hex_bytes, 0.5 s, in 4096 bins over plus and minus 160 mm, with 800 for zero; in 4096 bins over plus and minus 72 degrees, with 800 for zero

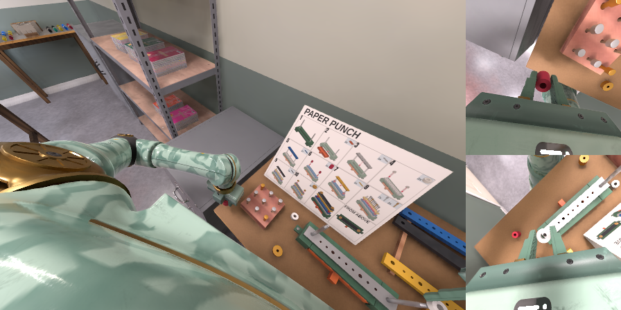R 439 457 -51, -44 89 -11, -24 0 97, 27. L -23 545 221, 1 100 0, 85 -1 -53, 27. Base. Camera 655, 0 78 62, 100 0 0

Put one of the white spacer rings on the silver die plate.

7C180687D800800800D2F800800800800800800D45800800800
